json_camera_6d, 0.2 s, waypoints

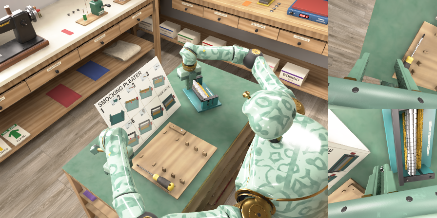R 127 -115 1462, 4 70 71, 90 -33 27, 8. L -149 244 1049, 4 70 71, 49 -64 60, 52. Base. Camera 1097, -4 -70 -71
{"right": {"position": [0.127, -0.115, 1.462], "rotation": [-0.424, -0.632, 0.648, 0.905, -0.326, 0.274], "gripper": 0.008}, "left": {"position": [-0.149, 0.244, 1.049], "rotation": [-0.871, -0.326, 0.367, 0.489, -0.636, 0.597], "gripper": 0.052}, "base": [0.000, 0.000, 0.000]}

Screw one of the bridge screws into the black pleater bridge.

{"right": {"position": [0.150, -0.150, 1.496], "rotation": [-0.294, -0.675, 0.677, 0.955, -0.240, 0.176], "gripper": 0.000}, "left": {"position": [-0.149, 0.244, 1.049], "rotation": [-0.871, -0.326, 0.367, 0.489, -0.635, 0.598], "gripper": 0.052}, "base": [0.000, 0.000, 0.000]}
